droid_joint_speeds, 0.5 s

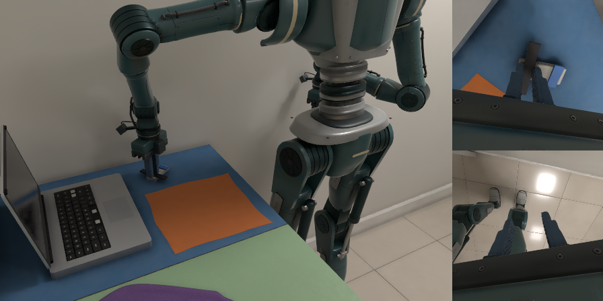R joints -20 12 -22 127 3 -103 5, 232 -162 833, 0 0 -100, 35 -94 0, 44. L joints 25 87 -80 102 68 -38 58, 238 481 804, 1 1 -100, 54 -84 0, 16. Torso joints 508. Base. Camera -710 776 1426, 75 -44 -49, -50 -86 0

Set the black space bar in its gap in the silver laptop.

[0.00, 0.00, 0.00, 0.00, 0.00, 0.00, 0.00, 0.60, 0.02, 0.18, 0.04, 0.14, 0.11, -0.03, -0.14, 1.00, 0.000, 0.000, 0.000, 0.000]
